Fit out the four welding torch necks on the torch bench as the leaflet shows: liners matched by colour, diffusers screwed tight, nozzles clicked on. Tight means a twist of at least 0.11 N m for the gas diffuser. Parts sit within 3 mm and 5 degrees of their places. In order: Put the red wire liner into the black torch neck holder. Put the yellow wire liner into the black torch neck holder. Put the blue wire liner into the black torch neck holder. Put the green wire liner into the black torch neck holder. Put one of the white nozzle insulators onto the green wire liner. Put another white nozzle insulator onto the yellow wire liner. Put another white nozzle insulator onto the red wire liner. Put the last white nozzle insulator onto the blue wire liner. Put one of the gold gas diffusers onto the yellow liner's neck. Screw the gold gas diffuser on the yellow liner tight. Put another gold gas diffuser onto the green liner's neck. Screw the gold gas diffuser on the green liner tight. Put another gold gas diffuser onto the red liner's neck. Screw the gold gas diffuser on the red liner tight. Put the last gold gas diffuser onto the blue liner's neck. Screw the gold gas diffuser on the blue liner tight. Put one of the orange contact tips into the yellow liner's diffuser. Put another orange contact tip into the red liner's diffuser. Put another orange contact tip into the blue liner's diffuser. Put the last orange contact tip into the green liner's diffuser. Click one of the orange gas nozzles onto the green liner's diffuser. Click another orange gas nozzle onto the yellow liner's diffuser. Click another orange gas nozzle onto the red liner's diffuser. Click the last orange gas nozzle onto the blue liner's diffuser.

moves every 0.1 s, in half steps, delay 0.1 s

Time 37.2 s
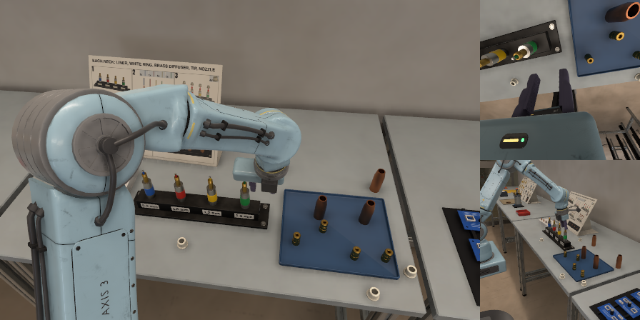C544 R515642368503598521599500483033e458552311

R578524435492500501500
R580524435492500501500
R582526436492500501500
R582528436492500502500
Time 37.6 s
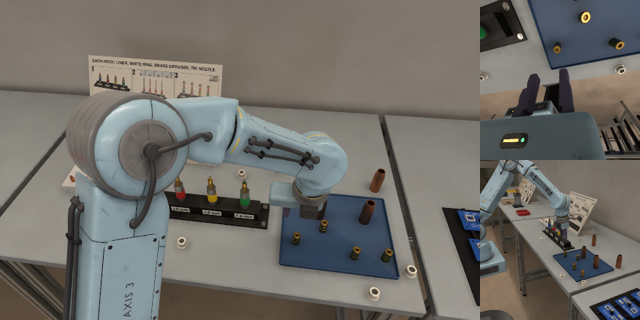C544 R532647354503599515599500484033e469554312

R581530437492500502500
R579532437492500501500
R577534438492500501500
R578538435492500501500
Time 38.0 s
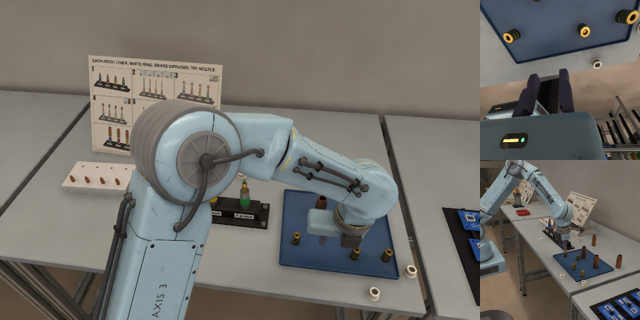C544 R550654340501600509599500484033e482558314

R575540438492500501500
R568544445492500501500
R559544454494500500500
R538538469494500502500
